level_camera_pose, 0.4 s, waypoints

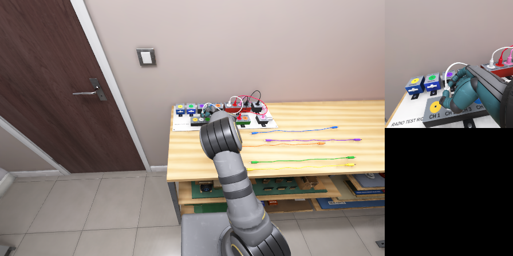R 52 567 641, -74 59 33, 40 -1 92, 2, tips 15 27 90, 16 47 91, 6 37 53. Base. Camera 646, 0 73 68, 100 0 0
R513642410426559533540499592002t500500500i500500500m500500500 B500500500

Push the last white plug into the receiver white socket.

R513644411426558534540499591000t500507497i501492496m500499501
